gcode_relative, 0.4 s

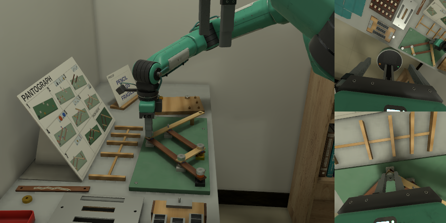R 568 -304 848, 0 -1 -100, -26 -97 1, 23. L 493 73 1237, 0 0 -100, 0 -100 0, 110. Base. Camera 723 699 1361, -20 -90 -40, -98 21 0

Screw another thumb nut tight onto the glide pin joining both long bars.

T1 G91 G1 X-0.7 Y-0.2 Z0.1 A0.1 B-0.1 C-40.7 S15.9
